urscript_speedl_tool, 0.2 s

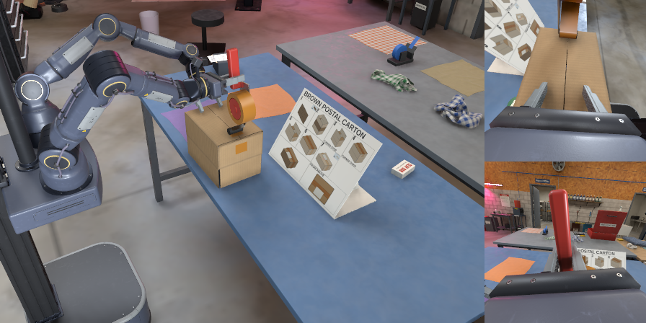R -7 677 1330, 85 0 52, 51 -17 -84, 22. L -113 874 1476, 40 64 -66, -86 0 -52, 70. Base. Camera 1083, 0 61 79, 100 -1 0

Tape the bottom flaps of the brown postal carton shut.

speedl(in_tool([0.006, -0.056, -0.001, 0.01, -0.03, -0.16]), a=5) # right
rq_move(255) # right
speedl(in_tool([0.000, 0.000, 0.000, 0.00, 0.00, 0.00]), a=5) # left
rq_move(93) # left
set_base([0.000, 0.000, 0.00])
